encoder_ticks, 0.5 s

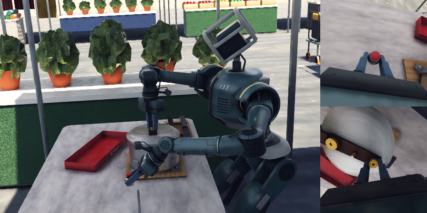R joints 102 10 -84 85 -79 100 -128, 437 19 204, -1 -1 -100, -42 91 0, 24. L joints 80 57 -90 102 -123 39 35, 597 220 80, 68 -30 -67, -40 -92 0, 31. Torso joints 261. Base. Camera 888 1583 793, -28 -91 -30, -95 31 -5
3207,2162,1095,3019,1153,3180,593,24,2954,2699,1020,3207,649,2493,2451,31,261,0,0,2048

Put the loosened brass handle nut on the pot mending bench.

3192,2159,1118,3015,1140,3199,269,0,2954,2699,1020,3208,648,2493,2452,0,261,0,0,2048
